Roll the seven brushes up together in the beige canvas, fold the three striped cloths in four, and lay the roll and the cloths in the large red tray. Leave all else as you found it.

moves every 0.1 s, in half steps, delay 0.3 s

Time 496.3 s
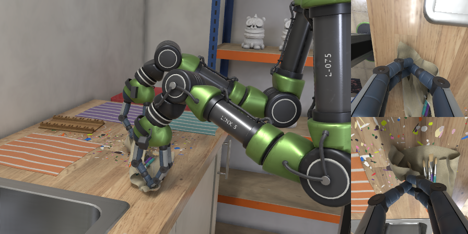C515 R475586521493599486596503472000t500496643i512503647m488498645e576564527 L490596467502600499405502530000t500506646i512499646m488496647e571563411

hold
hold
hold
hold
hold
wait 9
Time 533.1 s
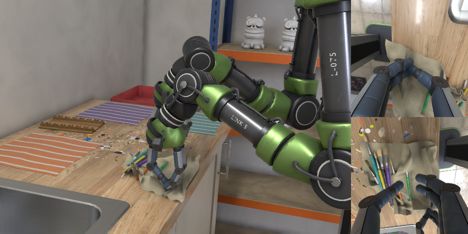C515 R499584506503600499594497466022t500480645i512520646m488519647e588565527 L499597466507600497405508530000t500502644i512499646m488498646e574562407

hold
hold
hold
hold
hold
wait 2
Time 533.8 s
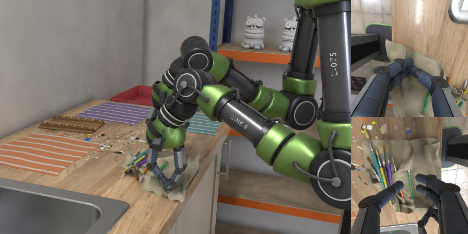C515 R498584506502600499594498466022t500480645i512520646m488519647e586565527 L499597466507600497405508530000t500502644i512499646m488498646e574562407

hold
hold
hold
Lt500502501i500498500m500499500
Lt500503501i500497500m500498500
Lt500495498i500505498m500504498
Lt500488494i500511495m500510495
Lt500482490i500516493m500515493
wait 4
Lt500504502i500497501m500497501
Li500496501
Lt500499500i500502500m500501500
Lt500491496i500508497m500507497
Lt500485491i500514493m500513493
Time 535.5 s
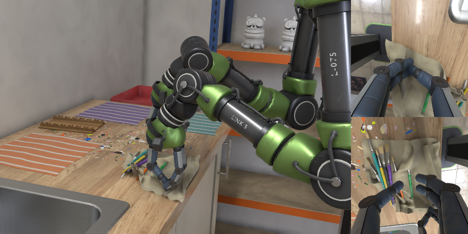C515 R498584506502600499594498466022t500480645i512520646m488519647e586565527 L499597466507600497405508530000t500502644i512499646m488498646e574562407

Lt500483490i500516491m500515492
Li500515492
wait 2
Lt500503501i500497500m500498500
Lt500504502m500497501
Lt500499500i500502499m500501500
Lt500492497i500508497m500507497
Lt500485492i500514494m500513494
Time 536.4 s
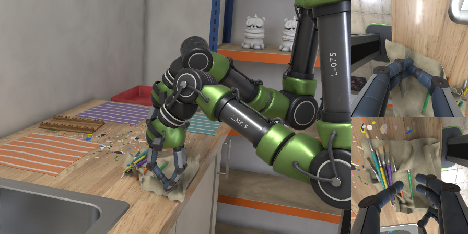C515 R498584506502600499594498466022t500480645i512520646m488519647e586565527 L499597466507600497405508530000t500502644i512498646m488497646e574562407

Lt500483490i500516492m500515492
Lt500484491m500514493
hold
Lt500486492
Lt500505502i500496501m500497501
hold
Lt500497498i500505498m500504498
Lt500490494i500511495m500510495
R500500496m500499500 L502498500502500500500t500483491i500516492m500515492
R497502484t500504499i500497499m500496499 Lm500514493
